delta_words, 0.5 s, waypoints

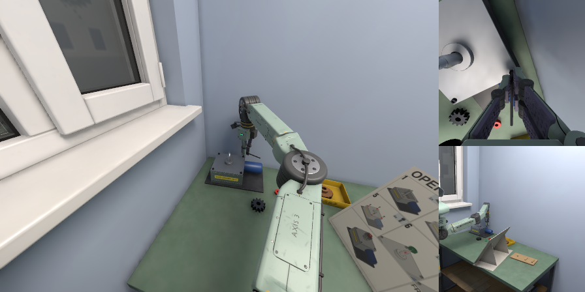R 129 419 643, 2 100 6, 63 -6 77, 4. Base. Camera 538, 0 51 86, 100 0 0

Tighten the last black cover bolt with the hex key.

R right 4 tipleft 6 open 15 B500500500
